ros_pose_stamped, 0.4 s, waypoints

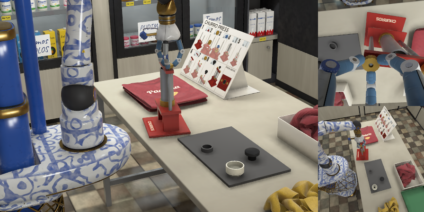R 423 106 278, 1 -1 -100, 57 82 0, 25, tips 0 -21 146, 18 10 146, -18 10 146. Camera -276 -1585 851, 33 87 -37, 93 -37 -4
pose: {position: {x: 0.4225, y: 0.1059, z: 0.2776}, orientation: {x: 0.298, y: 0.955, z: -0.003, w: 0.006}}
gripper: {position: 0.0253}
thumb: {thumb_x: 0.0000, thumb_y: -0.0208, thumb_z: 0.1461}
index: {index_x: 0.0181, index_y: 0.0101, index_z: 0.1460}
middle: {middle_x: -0.0177, middle_y: 0.0103, middle_z: 0.1460}

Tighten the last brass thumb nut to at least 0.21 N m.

pose: {position: {x: 0.4224, y: 0.1062, z: 0.2774}, orientation: {x: 0.681, y: 0.732, z: 0.000, w: 0.006}}
gripper: {position: 0.0106}
thumb: {thumb_x: 0.0000, thumb_y: -0.0077, thumb_z: 0.1406}
index: {index_x: 0.0009, index_y: 0.0008, index_z: 0.1369}
middle: {middle_x: -0.0007, middle_y: 0.0002, middle_z: 0.1367}
